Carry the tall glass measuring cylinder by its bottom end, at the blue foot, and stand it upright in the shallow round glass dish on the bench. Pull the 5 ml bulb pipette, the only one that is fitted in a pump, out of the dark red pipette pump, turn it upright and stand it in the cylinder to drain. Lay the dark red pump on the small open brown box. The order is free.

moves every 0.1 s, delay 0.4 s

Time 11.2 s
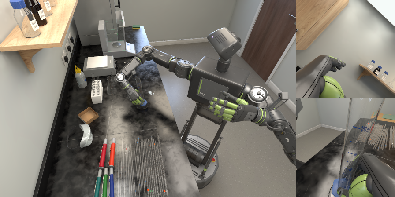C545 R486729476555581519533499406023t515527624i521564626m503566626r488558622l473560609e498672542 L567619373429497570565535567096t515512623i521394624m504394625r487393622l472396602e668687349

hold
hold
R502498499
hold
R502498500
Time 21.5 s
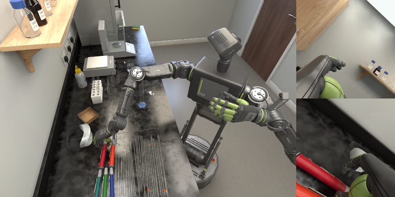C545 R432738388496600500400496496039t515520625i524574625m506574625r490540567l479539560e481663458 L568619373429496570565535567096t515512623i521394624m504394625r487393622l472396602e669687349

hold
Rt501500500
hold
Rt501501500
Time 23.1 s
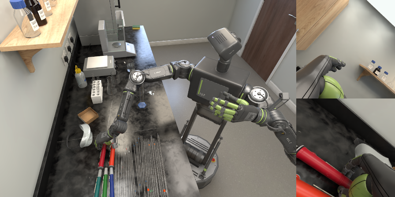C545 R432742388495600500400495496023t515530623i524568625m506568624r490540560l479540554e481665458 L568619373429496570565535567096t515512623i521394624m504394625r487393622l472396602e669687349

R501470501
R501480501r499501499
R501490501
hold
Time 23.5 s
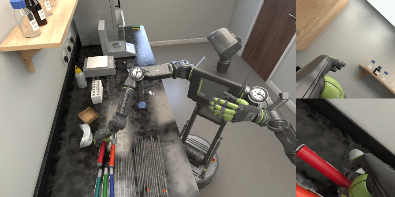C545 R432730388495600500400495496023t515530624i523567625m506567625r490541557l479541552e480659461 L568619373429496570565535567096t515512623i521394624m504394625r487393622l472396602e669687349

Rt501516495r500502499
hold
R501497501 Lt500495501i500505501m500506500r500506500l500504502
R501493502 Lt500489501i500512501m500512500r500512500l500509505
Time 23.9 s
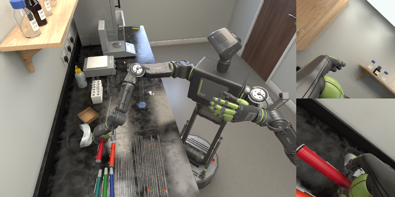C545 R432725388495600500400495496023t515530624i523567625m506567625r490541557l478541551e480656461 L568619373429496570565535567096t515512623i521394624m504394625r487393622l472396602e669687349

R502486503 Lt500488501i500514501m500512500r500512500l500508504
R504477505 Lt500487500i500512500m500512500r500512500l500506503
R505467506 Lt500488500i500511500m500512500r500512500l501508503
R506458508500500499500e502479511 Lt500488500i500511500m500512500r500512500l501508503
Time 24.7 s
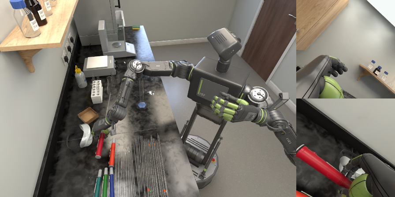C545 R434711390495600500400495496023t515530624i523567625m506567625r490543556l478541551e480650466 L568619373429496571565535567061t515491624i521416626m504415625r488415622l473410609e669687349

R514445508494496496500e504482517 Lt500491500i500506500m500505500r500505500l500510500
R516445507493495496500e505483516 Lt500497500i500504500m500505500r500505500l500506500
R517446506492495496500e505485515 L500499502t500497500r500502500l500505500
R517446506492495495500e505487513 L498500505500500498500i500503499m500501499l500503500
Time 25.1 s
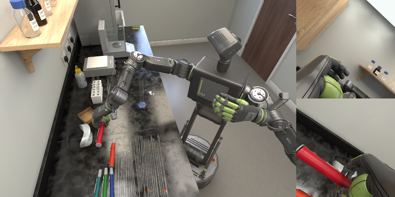C545 R438691393497600496400497494023t515530624i523567625m506567625r490543556l478541551e481643473 L568619373429496570565535567037t515480624i521429626m504428625r488428622l473422609e669686349

R517445507492495495500e505487510 L496501510500500496500t500492498i500505499m500502499l500502500
R516446507492495495500e507486508 L491503517501500494500t500498500i500500499m500501500
R517446507492494496500 L486504524501501491500i500499500m500500501
R517446507492494496500 L481505532501501487500
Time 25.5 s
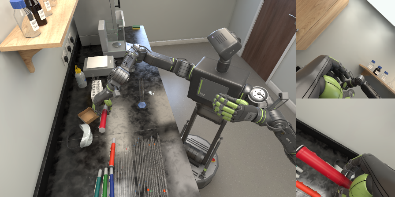C545 R445665396505598483401502486023t515530624i523567625m506568625r490543556l478541551e483634482 L567619374429497571566534567024t515474625i521435626m504434625r488434622l472431609e668686348

R516446507492495495500 L477506537501500485500i500499501
R516446507492495495500 L475507539501500484500
R517446506491495496500e512482496 L475508540502501484500
R517446506491495496500e514480494 L475508540502501483500
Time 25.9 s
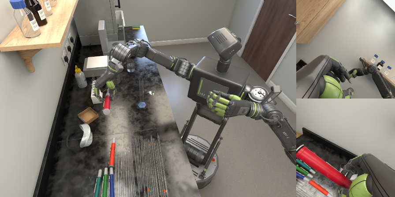C545 R452642398513595472403506477023t515530624i523567625m506568625r490543556l478541551e486629485 L561621383430506571570524567022t515472624i521435625m504435626r488434622l472432609e662679345

R517446507492495496500e515480490 L475508540501501483500
R518447508492494496500e516481488 L475507540501501484500
R517449510491494495500e517481489 L476508540501501484500
R516455516490494494500e513486496 L476510539502501485500
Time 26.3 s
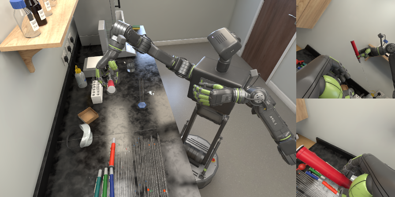C545 R459619400522590462405510469023t515530624i523567625m506568625r490543556l478541551e491621484 L550626400434520573575505566022t515472625i521435626m504434626r488434622l472432609e644667342

R516462523489494494500e508491506 L477513538502501488500
R515470532488494493500 L479519535502502493500
R514477539487493492500 L481524532503502497500
R513483545486492492500 L484530529504503502500
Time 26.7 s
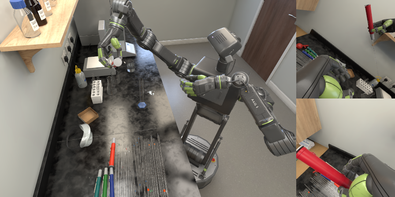C545 R465600403531583454409512461023t515530624i523567625m506568625r490543556l478541551e496615481 L540630415441533574575488565022t515472625i521435626m504434626r488434622l472432609e629655345

R513487549485492491500 L486535527504503506500
R513489550485492491500 L487538525504504508500
R513489550485492491500 L488539525504504509500
R514489550485492491500e493524533 L488540525504504510500e482548510
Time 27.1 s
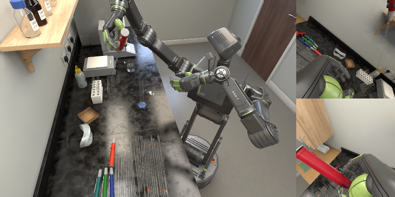C545 R471587417544570444414513450023t514530624i523567625m506568625r490543556l478541551e497614488 L530639430446535577575478562022t515472625i521435626m504434626r488434622l472432609e613651351

R514489550485492491500e495523530 L488539525504504510500e484551514
R513490550485491491500e496523525 L488539525504504510500e486555518
R513490549485491491500e497523522 L488539525505503509500e490558522
R513490548485492491500 L488539525504503509500e495557524
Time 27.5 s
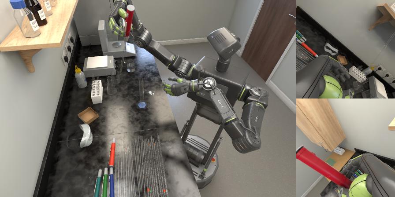C545 R477581441561546435424511436023t514530624i523567625m506568625r490543556l478541551e490627507 L523658442448522582581485556022t515472625i521435626m504434626r488434622l472432609e602672354

R513490546486492491500t503516495m500492497 L488537524504503509500e499553527
R511491539488493493500e497517509 L490532521503503508500
R510492531490495494500 L492526516503502507500
R508495521493496496500 L495518511502502505500
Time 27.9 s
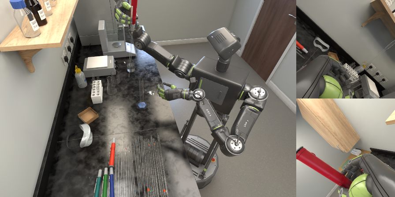C545 R482576462573522436433505426023t514530624i523567625m506568625r490543556l478541551e489637518 L517674453450510586586492550022t515472625i521435626m504434626r488434622l472432609e598696363

R506496514496497498500 L497512507501501503500
R504497507498498499500
hold
hold
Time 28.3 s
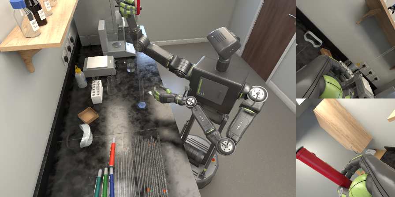C545 R486573476579506439439500421023t515530624i523567625m506567625r490543556l478541551e488642521 L513685460453501588588499547022t515472625i521435626m504434626r488434622l472432609e599710371

L501499500
hold
hold
R503499499 L503498500
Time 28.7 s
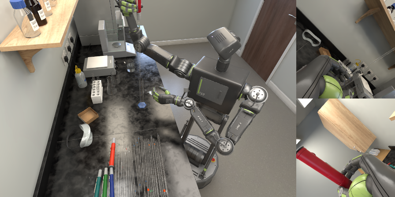C545 R486572479581503441441499419023t515530624i523567625m506567625r490543556l478541551e488643522 L512687462453500588588500547022t515472625i521435626m504434626r488434622l472432609e600714374

hold
hold
R503499500
hold
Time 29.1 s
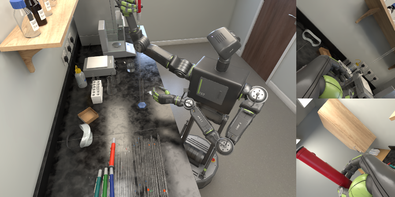C545 R486572478581503441441499419023t515530624i523567625m506567625r490543556l478541551e488643522 L512688462453500588588500547022t515472625i521435626m504434626r488434622l472432609e600714374

hold
R503502499 L499495500
R504505498 L495491498500501500500
R504511498501500500500 L488486496500502500500
R504516498 L483482495500502500500
R503521499 L481478494500503500500e483471493
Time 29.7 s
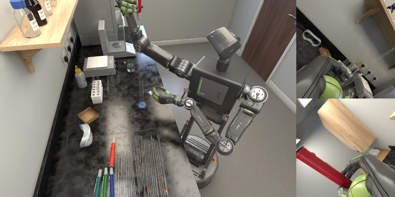C545 R487573478581503441441499419023t515530624i523567625m506567625r490543556l478541551e488644522 L512687462453500588588500547022t515472625i521435626m504434626r488434622l472432609e599713374

R503526500 L480477493500503500500e483467493
R502535500 L479476493500503500500e484466495
R502543500 L479475493500503501500e485466497
R502548501 L479476493500503501500e486465498
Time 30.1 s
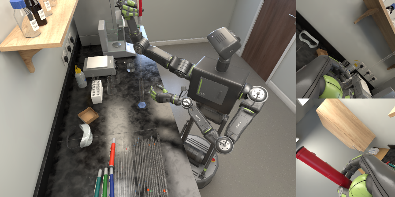C545 R487577477581504441441500419023t515530624i523567625m506567625r490543556l478541551e488649524 L507682460455500589589500545022t515472625i521435626m504434626r488434622l472432609e596708372

R503550501 L479477494500502500500
R503551500 L480478496500502500500
R502551500 L481480499500502500500
R502549500500501500500 L483485504
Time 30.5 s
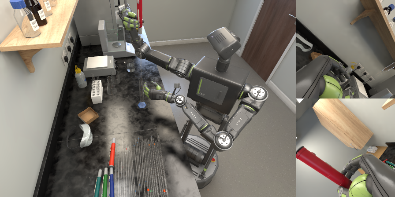C545 R487595477581504441441500419023t515530624i523567625m506567625r490543556l478541551e492668534 L497671457460500592592500540022t515472625i521435626m504434626r488434622l472432609e588690369

R502545500e522531512 L486490511500501500500
R502537501e516525506 L488495516
R501527500e512517504 L490498517
R502519500 L493499514
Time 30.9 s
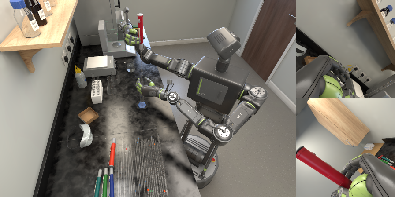C545 R488615477581503441441500419023t515530624i523567625m506567625r490543556l478541551e499680541 L489663456463500593593500537022t515472625i521435626m504434626r488434622l472432609e584679370

R502513500 L496499509
R502506500
L501499501
hold
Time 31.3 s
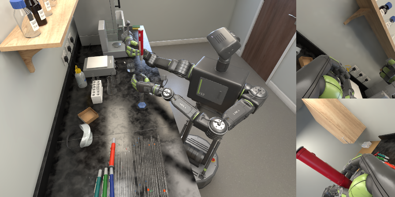C545 R487633477580503440440500420023t515530624i523567625m506567625r490543556l478541551e508692546 L482661463465500594594500535022t515472625i521435626m504434626r488434622l472432609e578676378

hold
hold
hold
hold
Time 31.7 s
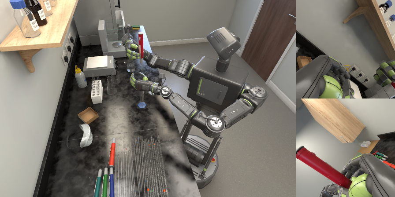C545 R488636477580503440440500420023t515530624i523567625m506567625r490543556l478541551e509693546 L481661465464500593593500536022t515472625i521435626m504434626r488434622l472432609e577676379

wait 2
L506498502500500501500
L510498505499500502500
L515498509498500503500
L519497511498500504500e501506500
L519497512499500504500e500503501
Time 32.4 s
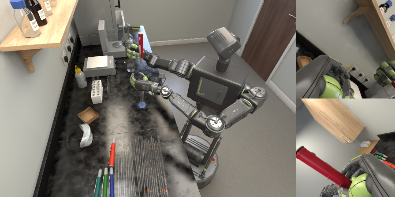C545 R488636477580503440440500420023t515530624i523567625m506567625r490543556l478541551e509693546 L481661465464500593593500536022t515472625i521435626m504434626r488434622l472432609e577677379

L515497513499500503500
R501499500 L508498514499500502500
L502499514
L498499512
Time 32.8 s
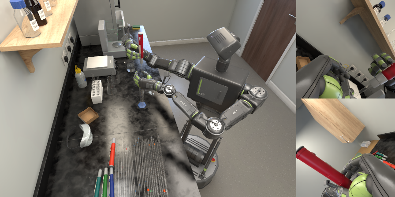C545 R488636477580503440440500420023t515530624i523567625m506567625r490543556l478541551e509693546 L487661469464500593593505536022t515472625i521435626m504434626r488434622l472432609e578680379

L498499509
hold
hold
L502499499
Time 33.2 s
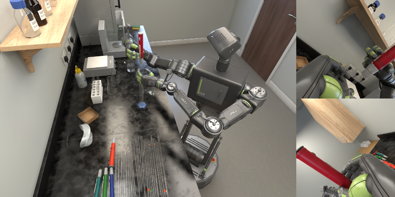C545 R487636477580503440440500420023t515530624i523567625m506567625r490543556l478541551e509693546 L489660474464501593593507536022t515472625i521435626m504434626r488434622l472432609e577681381

hold
hold
L501499501
L501499501t500494500i500506500m500506500r500505500l500505500
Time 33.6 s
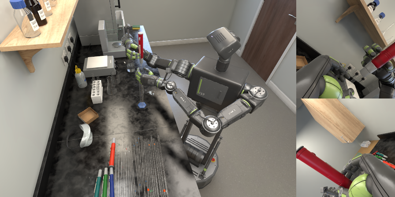C545 R487636477580503440440500420023t515530624i523567625m506567625r490543556l478541551e509693546 L489660476464500593593507536022t515472625i521435626m504434626r488434622l472432609e576682383

Rt501516495m500494498 L501499501
Li500506500m500506500r500505500l500505500
Lt500495500i500506500m500506500r500505500l500505500
Lt500495500i500506500m500506500r500505500l500505500
Lt500495500i500507500m500506500r500505500l500505500
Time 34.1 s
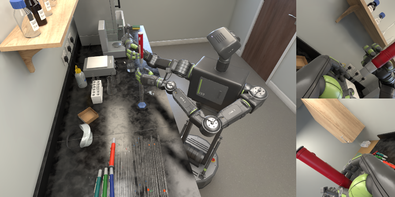C545 R487636477580503440440500420023t515530624i523567625m506567625r490543556l478541551e509693546 L488660476464501593593507536017t515469625i521437626m504437626r488436622l472434609e575682383

Li500503499m500506499r500505500l500505500
Lt501492497i500506497m500502498r500508500l500508500
Lt502483493i499509496m500503497
Lt502477490i499512495m500504497
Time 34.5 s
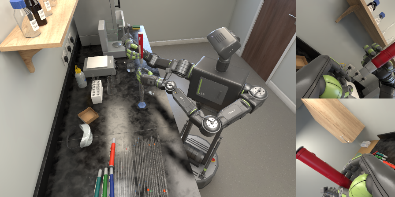C545 R487636477580503440440500420023t515530624i524567625m506567625r490543556l478541551e509693546 L488660476464501593593507536005t515464625i521444626m504444626r488443622l472441609e575682383

Lt502478491r501504498
Li499512495m501505497r501506497
Lm501505498
Lr501505498
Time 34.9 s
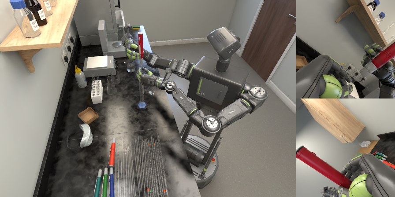C545 R487636477580503440440500420023t515530624i524567625m506567625r490543556l478541551e509693546 L488660476464501593593507536002t515463624i521445626m504446625r487448623l472449609e575682383

hold
hold
hold
L502499499
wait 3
R502497500t502521493i498488497m500491497
R502495500t502523492m500490496
R502492500t503524492i498487496m500489496
R502488500
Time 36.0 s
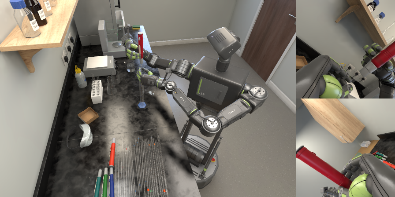C545 R487636477580503440440500420023t515530624i524567625m506567625r490543556l478541551e509693546 L488660476464501593593508536002t515462624i521446626m504446625r487448622l472449609e575682383

R502485501
R501484500
R502486500
R502489499
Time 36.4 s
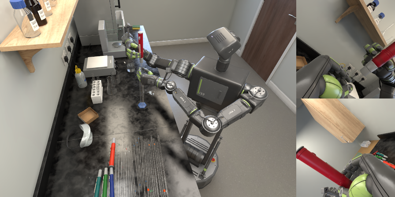C545 R488634477580503440440500420022t514530624i522567625m507567625r490543556l478541551e509692546 L488660476464501593593508536002t516462624i521446626m504446625r487448622l472449609e575682383

R502493500
L502498500
R502499500
Lt501479491m500504498r501505497
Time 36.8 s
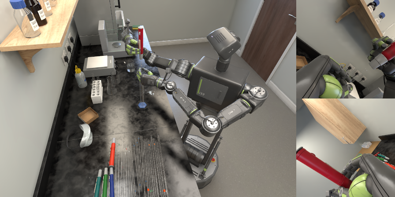C545 R488628477580503440440500420022t514530624i522567625m507567624r490543556l478541551e505688545 L488660476464501593593507536002t516462624i521446626m504446625r487449622l472449609e575682383

hold
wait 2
R502499499
hold
hold
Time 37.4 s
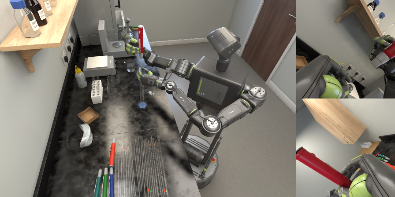C545 R487627477580503440440500420022t514530624i522567625m507567624r490543556l478541551e505688545 L488660476464501593593507536001t516462624i521445626m504446625r488449622l472449609e575682383

hold
R501494500500500501500t504522492i500489497m499490497 L502501500t500481492r500504498
R499488499t504521493m499491497 L502502500t500485495i499509497m500503499r500503498
R494486495502502504500t503520493i499490497 L502503500t500495499i500503499m500501500r500501500
R487488491503505506500t503519494i499490498m499492497 L501503499t500501500i500499500m500499500r500499500l500499500
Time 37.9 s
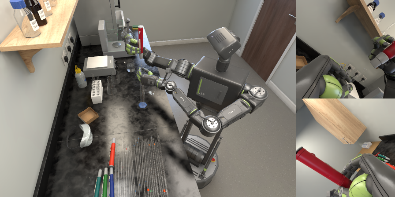C545 R488627477580503440440500420022t514530624i522567625m507567624r490543556l478541551e505688545 L488660476464501593593507536001t516462624i521445626m504446625r488449622l472449609e575682383

R479495486505507510500 Lt500503500i500497500m500497500r500497500l500496500
R473502482506509512500t503518494 Lt500504500i500495500m500495500r501495500l500494500
R470507479507510514500 Lt500516499i500484499m500487499r501484500l499482500
R469510479507511515500t502518494i498490497 Lt500519500i500481500m500483500r501480500l500477501
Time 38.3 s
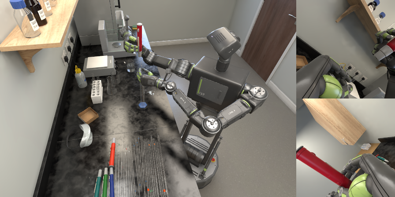C545 R484623475578509438438498422022t515530624i523567625m506567625r490543556l478541551e501683543 L488662476464500593593507536004t515464625i521445626m504446626r487448622l472449609e576683383

R468511479507511515500e491492491 Lt500515500i500484500m500486500r500484500l500482501
R468512480507511515500 Li500492500m500489500r500489500l500488500
R467516483508509515500m500493498 L503499499r499494500l501494499
R466522486509508515500 L505499495
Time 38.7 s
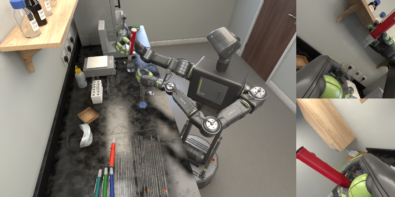C545 R470627466565530430429492430022t516530624i524567626m506567625r490543556l478541551e497676540 L488662476464501593593507536030t515477624i521431625m504434625r488434622l471433610e576683383

R466527490509506514500 L507499487
R466531494510505514500 L510498479
R465535497511504514500 L515498468e516493474
R464536498512503514500 L519499460500499500500
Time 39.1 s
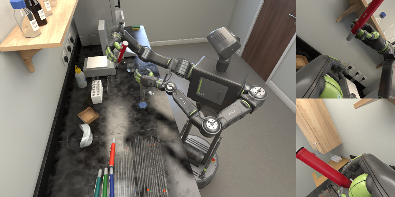C545 R454635459546551427423483439022t515530624i523567625m506567625r490543556l478541551e494672537 L489662475464501593593507536046t515484624i521423625m504423625r487423622l472420609e576684382

R464537497512503514500 L524499457500496500500
R465537497512504514500 L528499458500494500500
R465537498511504514500 L530500460500492500500e532507473
R465537499511503514500 L530501462500491500500e533506475
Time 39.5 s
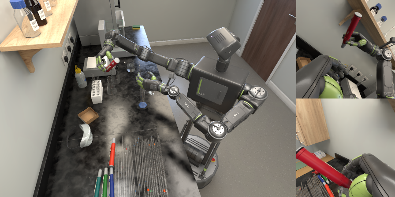C545 R437651457530570435424477440022t515530624i523567625m506567625r490543556l478541551e492670535 L494662462463501593593507537046t515484624i521423625m504423625r487422622l473420609e584682371

R464538499512503513500 L530501463500491500500
R464538498512503513500 L529501464500491500500
R464537498511504514500 L524500471500493501500
R465537497511504514500 L517500480500495501500
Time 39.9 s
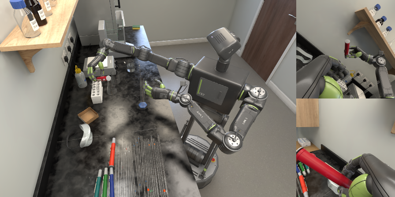C545 R420668456512584448426472438022t515530624i523567625m506567625r490543556l478541551e490668532 L505662444452501588588507547046t515484624i521423625m504423625r487422622l473420609e598685359

R467538498511503513500 L509499491
R471539498509502512500 L503499498500499500500
R478538498506502509500t501517495i500491498
R486538498504502506500
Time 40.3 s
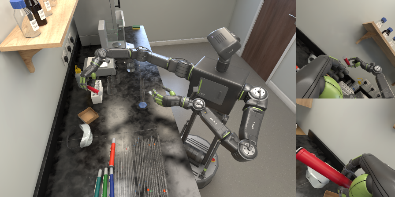C545 R404686456492593463430469436022t515530624i523567625m506567625r490543556l478541551e487666527 L515663431443501582582507557046t515484624i521423625m504423625r487422622l473420609e611689353

R494538498
R499538497
R501535498
R501530499 L502499500
